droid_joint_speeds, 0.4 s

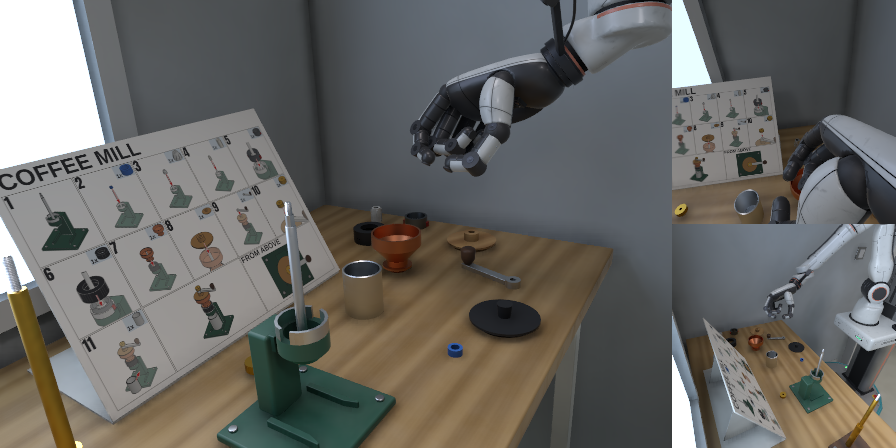R joints 27 8 131 -77 -43 118, 591 -47 970, 22 61 -76, 95 -31 2, 11, tips 24 43 153, 25 89 155, 9 61 104, -14 57 92, -30 55 83. Torso joints 507. Base. Camera 230 577 1168, 62 -70 -35, -77 -64 -8

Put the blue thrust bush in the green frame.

[-0.04, 0.24, -0.08, -0.24, -0.30, -0.29, 0.88, 0.000, 0.000, 0.000, 0.000, 0.002, 0.000, 0.000, 0.000, 0.000, 0.000, 0.000, 0.000, 0.000, 0.000, 0.000, 0.000, 0.000, 0.000, 0.000]
